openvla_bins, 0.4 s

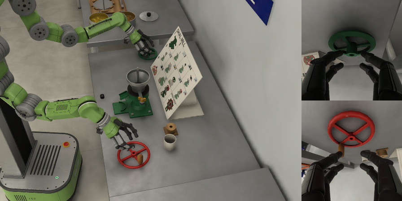R -86 180 1500, 68 61 40, 21 -69 69, 43, tips 18 -30 146, 18 30 147, -18 29 146, -18 -29 147. L -10 -308 2060, 68 61 40, 22 -69 69, 43, tips 18 29 147, 18 -30 147, -18 -29 147, -18 29 147. Base. Camera 1290, 1 -70 -71

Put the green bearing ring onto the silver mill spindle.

128 128 128 128 128 128 88 128 128 128 128 128 128 128 128 128 128 128 128 128 130 131 128 128 128 82 128 126 128 128 130 128 128 130 127 128 125 128 128 128 128
